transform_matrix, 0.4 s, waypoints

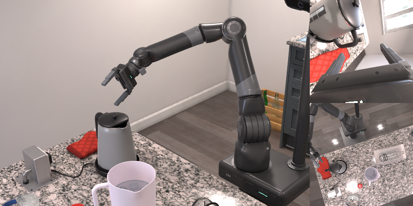R 464 -418 256, 90 12 -42, 43 -1 90, 110. Camera 1387 943 1017, -58 -68 -45, -75 66 -4
matrix: -0.101 0.425 0.899 0.464 0.993 -0.012 0.117 -0.418 0.060 0.905 -0.421 0.256; gripper: 0.110

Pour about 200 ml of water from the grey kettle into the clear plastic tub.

done
